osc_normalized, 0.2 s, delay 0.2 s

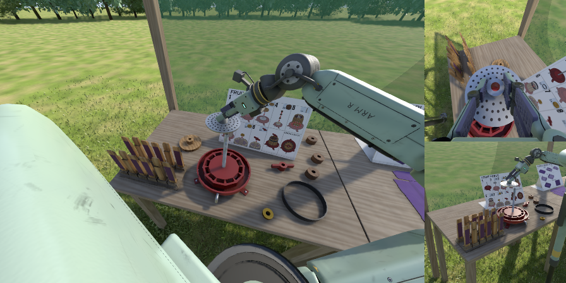R 574 282 1074, -3 71 -71, 100 4 0, 31. Base. Camera 220 51 1351, 56 45 -69, 62 -78 0

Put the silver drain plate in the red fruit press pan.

[-0.024, -0.037, -0.041, 0.000, 0.000, 0.000, 0.57, 0.000, 0.000, 0.000]
